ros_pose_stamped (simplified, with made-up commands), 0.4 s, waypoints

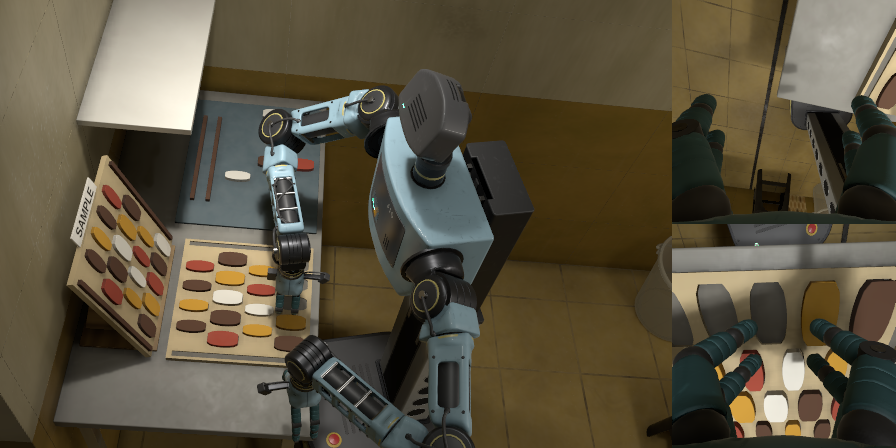R 291 -40 61, 0 1 -100, 23 97 1, 44, tips 18 -30 131, 19 30 131, -19 30 131, -19 -30 131. L 322 272 171, 0 0 -100, 0 -100 0, 112, tips 19 66 131, 19 -66 131, -19 -66 131, -19 66 131. Base. Camera 524 830 1628, -20 -55 -81, -97 20 11
right_pose: {position: {x: 0.2907, y: -0.0400, z: 0.0614}, orientation: {x: -0.117, y: -0.993, z: -0.003, w: 0.000}}
right_gripper: {position: 0.0439}
right_thumb: {thumb_x: 0.0184, thumb_y: -0.0301, thumb_z: 0.1309}
right_index: {index_x: 0.0186, index_y: 0.0300, index_z: 0.1310}
right_middle: {middle_x: -0.0186, middle_y: 0.0299, middle_z: 0.1312}
right_ring: {ring_x: -0.0186, ring_y: -0.0297, ring_z: 0.1312}
left_pose: {position: {x: 0.3220, y: 0.2721, z: 0.1709}, orientation: {x: 1.000, y: 0.000, z: 0.002, w: 0.001}}
left_gripper: {position: 0.1117}
left_thumb: {thumb_x: 0.0186, thumb_y: 0.0661, thumb_z: 0.1311}
left_index: {index_x: 0.0186, index_y: -0.0661, index_z: 0.1310}
left_middle: {middle_x: -0.0186, middle_y: -0.0661, middle_z: 0.1310}
left_ring: {ring_x: -0.0186, ring_y: 0.0661, ring_z: 0.1310}
base: {forward: 0.0000, left: 0.0000, turn_left: 0.000}

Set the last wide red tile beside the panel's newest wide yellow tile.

right_pose: {position: {x: 0.2857, y: -0.2013, z: 0.0632}, orientation: {x: -0.117, y: -0.993, z: 0.001, w: -0.001}}
right_gripper: {position: 0.0442}
right_thumb: {thumb_x: 0.0184, thumb_y: -0.0303, thumb_z: 0.1309}
right_index: {index_x: 0.0186, index_y: 0.0296, index_z: 0.1310}
right_middle: {middle_x: -0.0186, middle_y: 0.0303, middle_z: 0.1312}
right_ring: {ring_x: -0.0186, ring_y: -0.0301, ring_z: 0.1313}
left_pose: {position: {x: 0.3219, y: 0.2714, z: 0.1712}, orientation: {x: 1.000, y: 0.000, z: 0.002, w: 0.000}}
base: {forward: -0.0001, left: -0.0002, turn_left: 0.000}
